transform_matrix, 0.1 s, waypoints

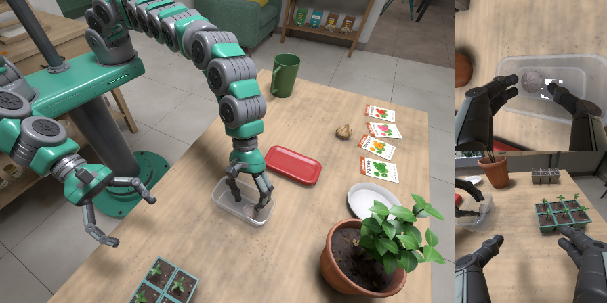R 783 -183 881, 82 14 -56, 17 -99 0, 90, tips 0 -54 145, 12 54 147, -12 53 147. L 932 46 813, 37 -30 -88, -93 -17 -33, 47, tips 0 35 146, 12 -28 146, -12 -29 147. Camera 1073 -193 1328, -43 49 -76, 76 65 -2
right matrix: 0.552 0.171 0.816 0.783 0.097 -0.985 0.140 -0.183 0.828 0.002 -0.560 0.881; gripper: 0.090; thumb: 0.000 -0.054 0.145; index: 0.012 0.054 0.147; middle: -0.012 0.053 0.147
left matrix: 0.049 -0.929 0.367 0.932 -0.940 -0.167 -0.298 0.046 0.338 -0.331 -0.881 0.813; gripper: 0.047; thumb: 0.000 0.035 0.146; index: 0.012 -0.028 0.146; middle: -0.012 -0.029 0.147

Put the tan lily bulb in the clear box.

right matrix: 0.552 0.170 0.816 0.783 0.097 -0.985 0.140 -0.182 0.828 0.002 -0.560 0.881; gripper: 0.092; thumb: 0.000 -0.055 0.145; index: 0.012 0.054 0.146; middle: -0.012 0.053 0.146
left matrix: 0.049 -0.930 0.365 0.925 -0.940 -0.167 -0.298 0.052 0.338 -0.329 -0.882 0.850; gripper: 0.045; thumb: 0.000 0.032 0.146; index: 0.012 -0.030 0.146; middle: -0.012 -0.030 0.147
